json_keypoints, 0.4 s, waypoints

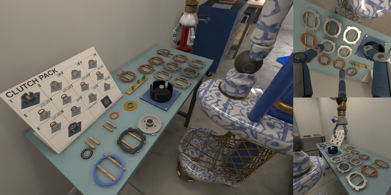R 387 -19 244, -1 -1 -100, 16 99 -1, 94, tips 0 -59 147, 46 27 147, -46 27 147. Base. Camera 82 780 604, 42 -59 -69, -81 -58 0
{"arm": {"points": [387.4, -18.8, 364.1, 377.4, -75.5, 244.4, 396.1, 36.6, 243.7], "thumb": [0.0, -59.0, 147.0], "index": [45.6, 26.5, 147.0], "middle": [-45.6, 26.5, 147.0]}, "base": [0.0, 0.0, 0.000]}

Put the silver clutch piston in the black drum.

{"arm": {"points": [405.2, 82.2, 344.0, 395.0, 42.0, 223.9, 415.4, 122.8, 224.1], "thumb": [0.0, -45.9, 147.0], "index": [30.2, 17.0, 147.1], "middle": [-30.2, 17.0, 147.1]}}
